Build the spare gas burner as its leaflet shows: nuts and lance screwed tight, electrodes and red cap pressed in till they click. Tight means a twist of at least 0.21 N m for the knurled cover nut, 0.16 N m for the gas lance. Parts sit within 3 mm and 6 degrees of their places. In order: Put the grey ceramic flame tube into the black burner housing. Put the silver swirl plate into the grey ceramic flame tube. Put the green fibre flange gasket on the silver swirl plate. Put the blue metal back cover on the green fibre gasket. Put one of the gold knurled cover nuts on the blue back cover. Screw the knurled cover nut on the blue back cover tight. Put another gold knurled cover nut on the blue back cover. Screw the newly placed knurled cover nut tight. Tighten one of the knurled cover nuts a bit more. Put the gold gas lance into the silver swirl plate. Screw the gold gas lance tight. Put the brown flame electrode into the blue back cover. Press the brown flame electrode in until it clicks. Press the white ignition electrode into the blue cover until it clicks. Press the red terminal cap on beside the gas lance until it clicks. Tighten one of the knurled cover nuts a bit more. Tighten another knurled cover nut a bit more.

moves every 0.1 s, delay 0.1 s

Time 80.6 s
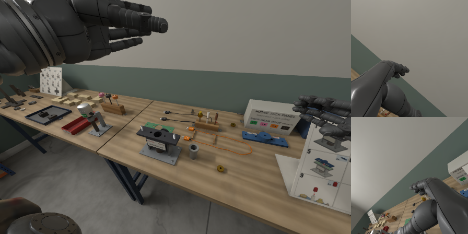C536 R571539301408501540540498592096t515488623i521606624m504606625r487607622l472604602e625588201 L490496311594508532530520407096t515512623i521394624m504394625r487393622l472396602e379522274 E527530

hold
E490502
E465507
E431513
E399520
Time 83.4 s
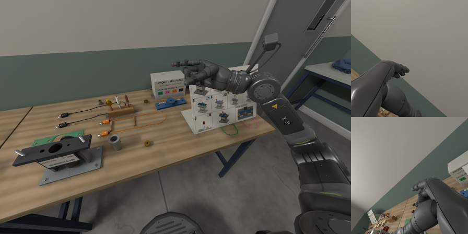C545 R504535331405500469469498595072t515488623i515605624m506543575r490540567l479539560e611585291 L437493284549508587584520450096t515512623i521394624m504394625r487393622l472396602e378519183 E485538

R495491496494495507500r500500499e496502503 L500499501
R494487494491494510500e496501504
R494484493488492513500e494503505
R494481493486490516500e492505506
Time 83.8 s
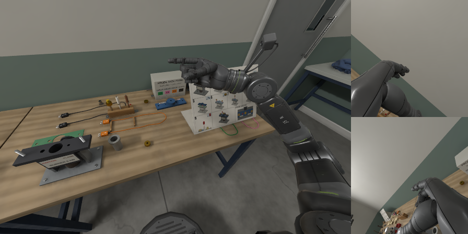C545 R502531328408486464463504593072t515488623i515605624m506543575r490540566l479539560e610585293 L437493284549508587584520450096t515512623i521394624m504394625r487393622l472396602e378519183 E485538

R494477494483489518500e490504508
R495474496480488520500e488505509
R497473499477486521500e486505510
R498472504473485523500e484505510
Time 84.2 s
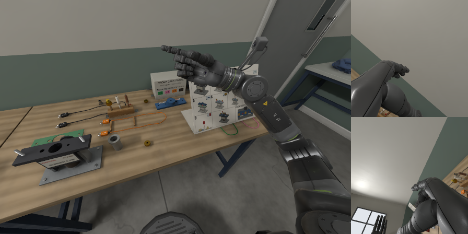C545 R501519326423452457445515582072t515488623i515605624m506543575r490540566l479539560e606587296 L437492284549508587584520450096t515512623i521394624m504394625r487393622l472396602e378519183 E485538

R499473510470485523500e483506511
R499477516467485523500e482505512
R498482522464484523500e481505512
R495488529461483522500 L500499500
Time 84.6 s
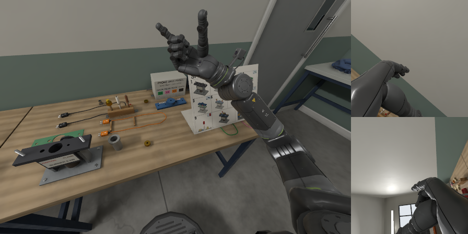C545 R501507333458411479420525554072t515488623i515605624m506543575r490540566l479539560e597590302 L437493284549508587584520450096t515512623i521394624m504394625r487393622l472396602e378519183 E485538

R490496533459483519500
R484506535456483517500
R477515535454484515500e477500513
R469526533452484512500e474501513
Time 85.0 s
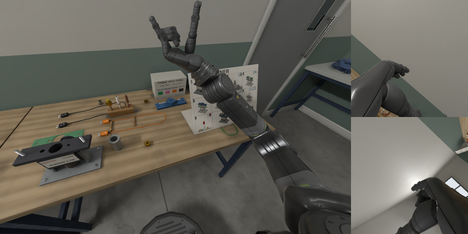C545 R496508349482407531404524516072t515488623i515605624m506543575r490540566l479539560e587591307 L437493284549508587584520450096t515512623i521394624m504394625r487393622l472396602e378519183 E485538

R461536528452483508500e474499512
R456543519453484504500e475496511
R452550509453484500500e475496510
R450555497454484497500
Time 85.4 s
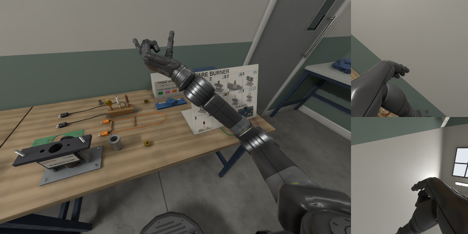C545 R477528360474445580403515479072t515488623i515605624m506543575r490540566l479539560e576591312 L437493284549508587584520450096t515512623i521394624m504394625r487393622l472396602e378519183 E485538

R449559486455485494500
R453558475458486491500e476493509
R458556465460486488500e476493508
R465553458463486485500e477493507
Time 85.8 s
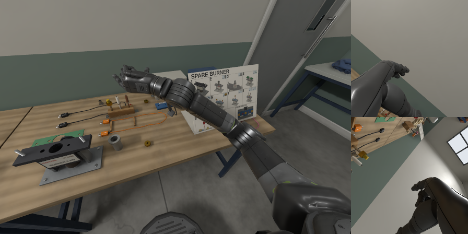C545 R456555351454504588412505453072t515488623i515605624m506543575r490540566l479539560e566588315 L437493284549508587584519450096t515512623i521394624m504394625r487393622l472396602e378519183 E485538

R472549453467487484500e479492506
R480544451470488483500e481493505
R487538450474488483500e482493504
R493533451477489483500e483494503
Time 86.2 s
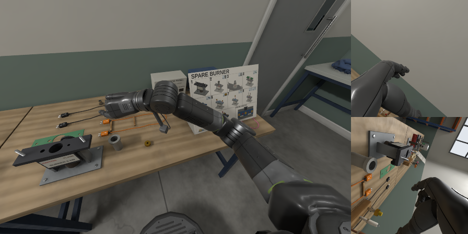C545 R446576329447551567422501437072t515488623i515605624m506543575r490540566l479539560e557586317 L437493284549508587584519450096t515512623i521394624m504394625r487393622l472396602e378519183 E485538

R498527455480490484500e485494503
R501522460483491485500e486494502
R503518466486493487500e488495502
R504513472489494489500
